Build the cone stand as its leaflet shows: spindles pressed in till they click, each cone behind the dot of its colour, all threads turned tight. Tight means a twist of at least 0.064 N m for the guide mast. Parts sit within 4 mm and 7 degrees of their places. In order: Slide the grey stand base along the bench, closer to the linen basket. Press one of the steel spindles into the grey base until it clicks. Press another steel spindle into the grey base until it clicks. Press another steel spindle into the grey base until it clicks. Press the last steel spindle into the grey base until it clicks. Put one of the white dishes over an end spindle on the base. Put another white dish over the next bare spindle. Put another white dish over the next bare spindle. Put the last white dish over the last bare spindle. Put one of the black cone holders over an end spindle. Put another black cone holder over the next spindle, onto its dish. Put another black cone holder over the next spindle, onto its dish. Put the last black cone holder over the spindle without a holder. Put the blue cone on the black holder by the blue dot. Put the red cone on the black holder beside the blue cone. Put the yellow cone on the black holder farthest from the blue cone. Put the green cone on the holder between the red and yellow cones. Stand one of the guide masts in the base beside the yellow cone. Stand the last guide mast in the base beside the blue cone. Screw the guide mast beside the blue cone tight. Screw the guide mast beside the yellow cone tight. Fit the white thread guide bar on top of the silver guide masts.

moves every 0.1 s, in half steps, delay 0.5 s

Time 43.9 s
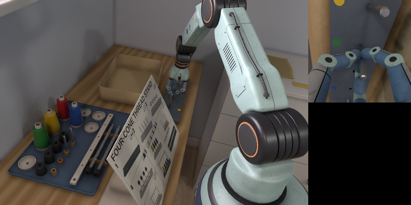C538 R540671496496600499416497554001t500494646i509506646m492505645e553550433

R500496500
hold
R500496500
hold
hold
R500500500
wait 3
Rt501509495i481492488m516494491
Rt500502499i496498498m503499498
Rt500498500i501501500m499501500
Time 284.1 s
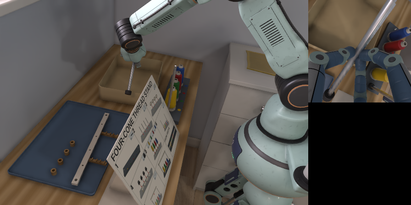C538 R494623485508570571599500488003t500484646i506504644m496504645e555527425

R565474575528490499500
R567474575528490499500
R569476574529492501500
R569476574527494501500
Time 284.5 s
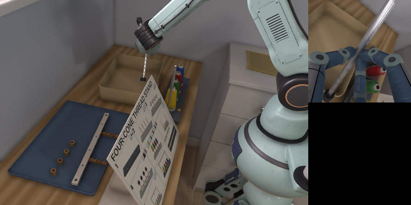C538 R506616503501553585600501498003t500484646i506504644m496504645e562522429

R572480578525494503500
R574484578523494506500
R578492577522496506500
R578500577520496506500
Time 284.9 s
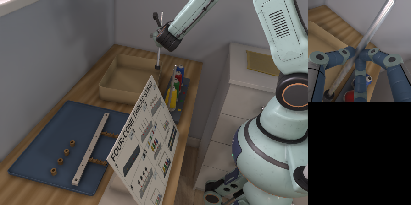C538 R520609519495535594600500506003t500484646i506504644m496504645e569518434

R568516568515496505500
R555534555513498504500
R535558532511498502500
R515580513506498499500
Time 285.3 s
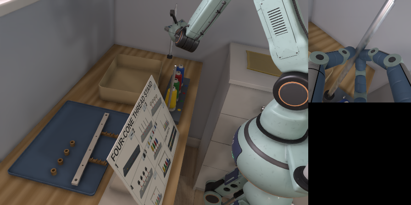C538 R536605537489517598599502510003t500484646i506504644m496504645e573519443

R505592503
R500592500
R500574500
R502552500
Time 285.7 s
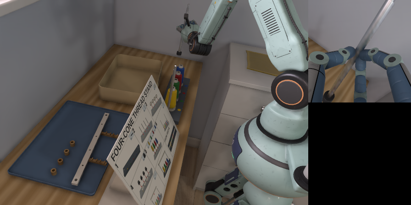C538 R549609550487506599599505513003t500484646i506504644m496504645e576525457

R500526500
R500508498
hold
hold
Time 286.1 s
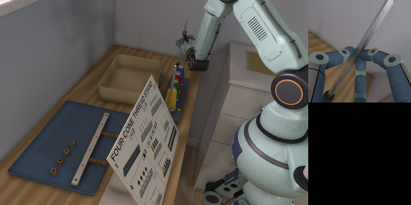C538 R550629551486504599599504514003t500484646i506504644m496504645e569540469

R508504486502500498500
R514508475506500497500
R515514471508500498500
R513518473510500498500
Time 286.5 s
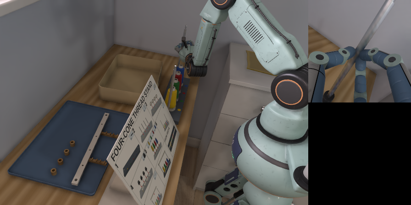C538 R550634551486504599599504514003t500484646i506504644m496504645e567546472

R509522482507500497500
R503524493
R502516498502502500500
hold
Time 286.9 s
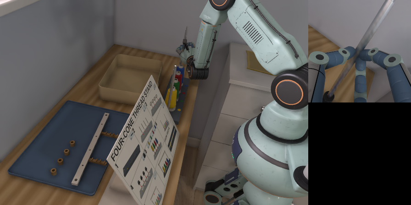C538 R552635548486502599599502514003t500484646i506504644m496504645e566547472

hold
hold
R499502504
R499504506
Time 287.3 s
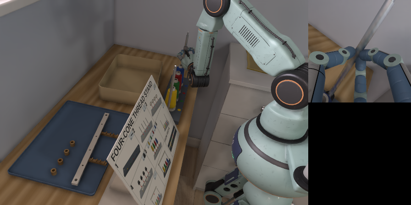C538 R554639544486498599599500514003t500484646i506504644m496504645e563554474

R499506504
R500506500
R500508500
R500510500
R496510501
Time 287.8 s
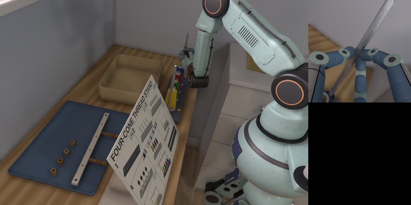C538 R554640544487498599599500513003t500484646i506504644m496504645e563555475

R494508501
hold
hold
hold
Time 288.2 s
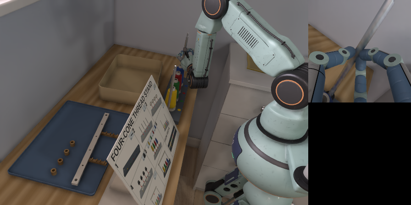C538 R554641545487497599599501513003t500484646i507504645m497504645e563556475

R504508499
R506508499
R506502497
R502496498
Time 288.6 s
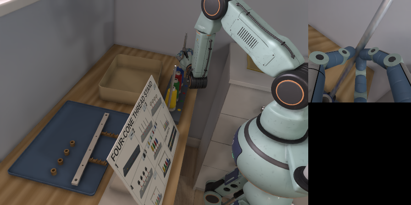C538 R553641545487497599599501513003t500484646i507504645m497504645e562557475

R500494500
hold
hold
hold
R496500501
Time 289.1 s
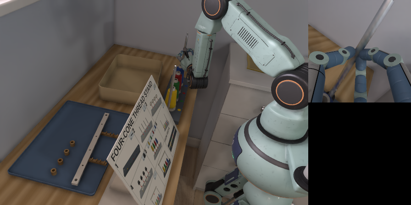C538 R554641545487497599599501513003t500484646i507504645m497504645e563556475

R494500499
R496504499
R498508500
R500508500
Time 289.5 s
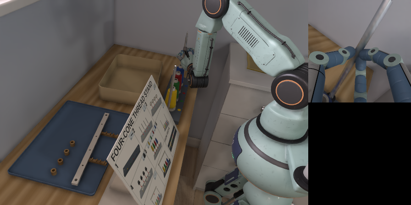C538 R554640545487498599599500513003t500484646i507504645m497504645e563555475

R500510500
R498510500
R494508501
hold
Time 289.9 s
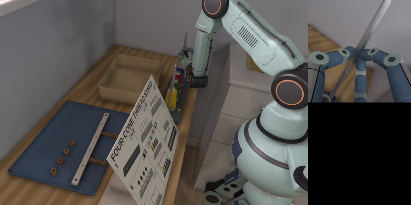C538 R553640545487498599599500513003t500484646i507504645m497504645e562555475

hold
hold
R504508499
R506508499
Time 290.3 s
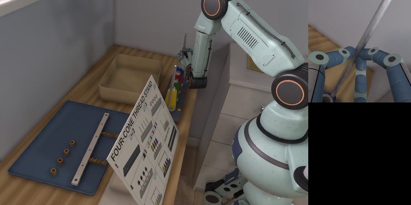C538 R553641545487497599599501513003t500484646i507504645m497504645e562557475

R506502499
R504496499
R500494500
hold
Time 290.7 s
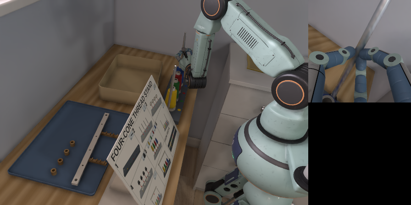C538 R552641545487497599599501513003t500484646i507504645m497504645e562557475

hold
hold
R498500498
R495502497
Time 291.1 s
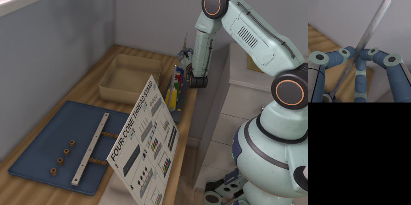C538 R553640545487498599599500513003t500484646i507504645m497504645e562556475

R497504496
R500506498
R500508500
R500510500
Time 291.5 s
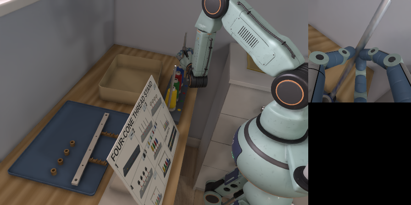C538 R553640545487498599599500513003t500484646i507504645m497504645e563555474

R498510500
R494508501
hold
hold
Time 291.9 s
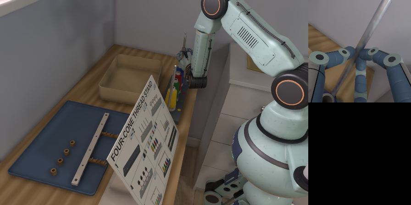C538 R552641545487497599599500513003t500484646i507504645m497504645e562556474

hold
R504508499
R506508499
R506502499
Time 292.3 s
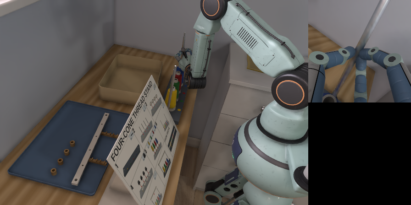C538 R551641545487497599599501513003t500484646i507504645m497504645e561557474

R504496499
R500496500
R500496500
hold
hold
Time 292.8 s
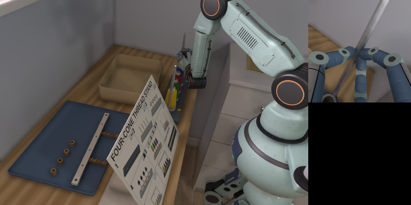C538 R552641545487497599599501513003t500484646i507504645m497504645e561557474

R494482503
R489468506
R481470508
R476482511
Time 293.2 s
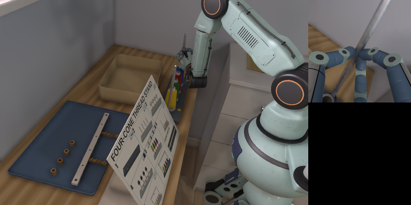C538 R552640544487498599599500513003t500484646i507504645m497504645e562555474

R481490510
hold
hold
hold
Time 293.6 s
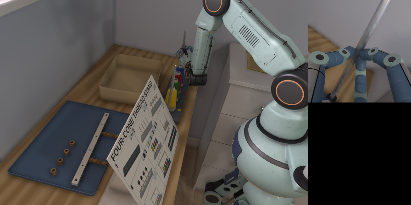C538 R551637545487498599599500513003t500484646i507504645m497504645e563552473

R500500500
R502502500
R519506492503500504500
R536514485503500507500
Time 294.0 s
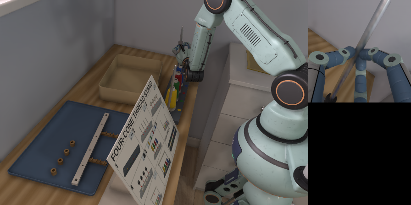C538 R547634547487498599599500513003t500484646i507504645m497504645e562550471

R532524486503500507500
R517528493503500506500
R506520499503500504500
R502508500
hold
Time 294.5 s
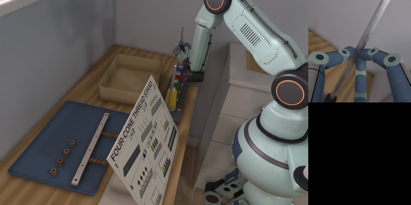C538 R549635546487497599599501513003t500484646i507504645m497504645e563551472

hold
R500502498
R499504494
R499506496
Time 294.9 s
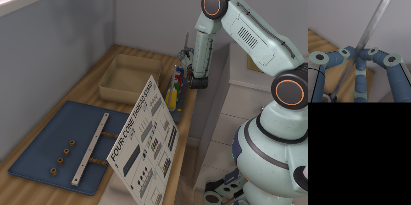C538 R554639544487494599599505514003t500484646i507504645m497504645e562557475

R500508498
R500508500
R500508500
R496508501
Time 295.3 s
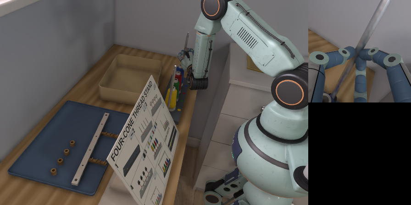C538 R554640544487494599599506514003t500484646i507504645m497504645e562557475

R494506501
R496506501
hold
hold
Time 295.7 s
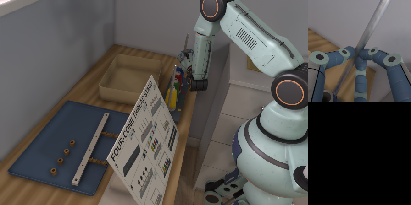C538 R554641543487494599599506514003t500484646i507504645m497504645e561558475

R504506499
R506506499
R504500499
R502494500
hold
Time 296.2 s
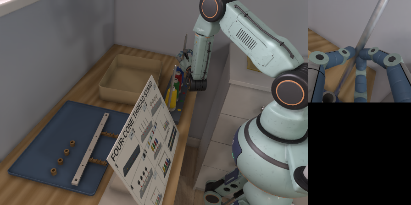C538 R553641544487493599599506514003t500484646i507503645m497504645e561559475

hold
hold
hold
hold
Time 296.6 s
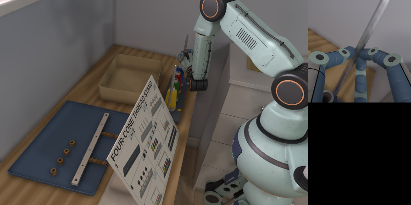C538 R554641543487494599599506514003t500484646i507504645m497504645e561558475

R500502502
R500506502
R500508500
R500508498
R496506501
R494506501
hold
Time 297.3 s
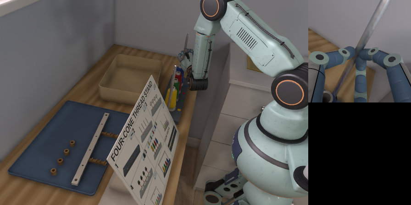C538 R554640544487494599599506514003t500484646i507504645m497504645e562558475

hold
R500506500
hold
hold
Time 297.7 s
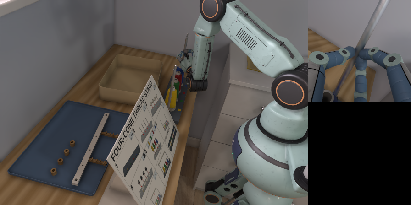C538 R553641544487493599599506514003t500484646i507504645m497504645e561559475

R504506499
R506506499
R504500499
R502494500
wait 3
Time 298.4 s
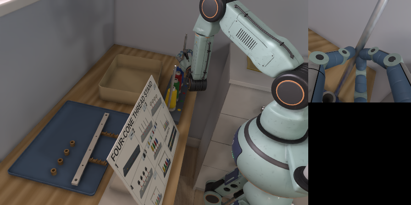C538 R553641544487493599599506514003t500484646i507503645m497504645e561559475

R498498502
R497498505
R499500504
hold
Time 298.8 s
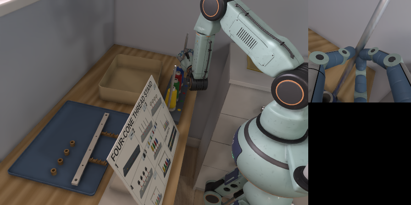C538 R554640544487494599599506514003t500484646i507504645m497504645e562557475

hold
hold
R500502500
R500504500
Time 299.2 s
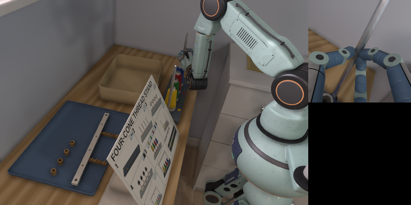C538 R553640544487494599599506514003t500484646i507504645m497504645e562557475

R500506500
R500506500
R500506500
R500504500
R500502500
hold
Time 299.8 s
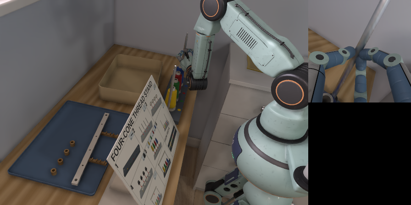C538 R553641544487494599599506514003t500484646i507504645m497504645e562558475

hold
R502502500
R504504499t500516492i483490488m516488487
R502504500t500506497i494497496m506496496
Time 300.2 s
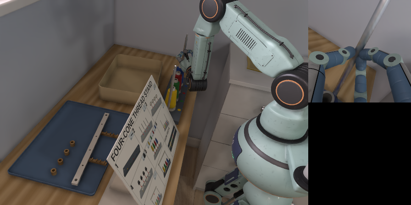C538 R553642544487494599599505514003t500484646i507504645m497504645e561559476

Rt500499500i501500500m499500500
Rt500497500i503501500m497501500
Rt500495500i504502500m496502500
Rt500489500i511506501m484507501
Ri513507502m481508501
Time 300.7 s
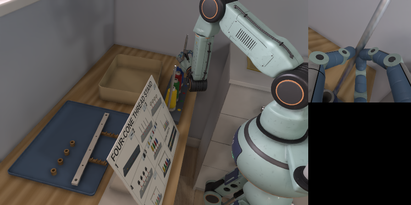C538 R554642544487494599599506514003t500484646i507504645m497505645e561560476

Rt500497500m482507501
Rt500502500i505503501m493503501
Rm499500500
hold
